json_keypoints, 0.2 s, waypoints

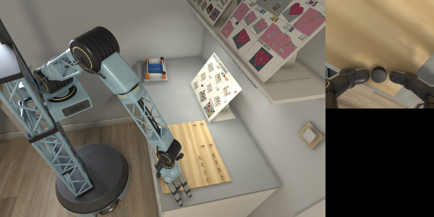R 319 -641 11, 0 -1 -100, 10 -100 1, 35, tips 0 -30 158, 30 124 157, 0 28 160, -30 124 157. Camera 50 -967 966, 41 57 -71, 82 -57 1
{"arm": {"points": [319.1, -639.9, 131.3, 315.9, -613.3, 11.2, 321.2, -668.0, 11.5], "thumb": [0.0, -30.4, 157.6], "index": [30.3, 124.2, 156.9], "middle": [0.0, 27.8, 159.6], "ring": [-30.3, 124.3, 156.8]}}

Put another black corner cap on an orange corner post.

{"arm": {"points": [319.1, -640.1, 131.1, 316.1, -617.1, 11.0, 321.1, -664.6, 11.2], "thumb": [0.0, -26.4, 157.6], "index": [30.3, 124.0, 156.8], "middle": [0.0, 23.8, 159.6], "ring": [-30.3, 123.9, 157.3]}}
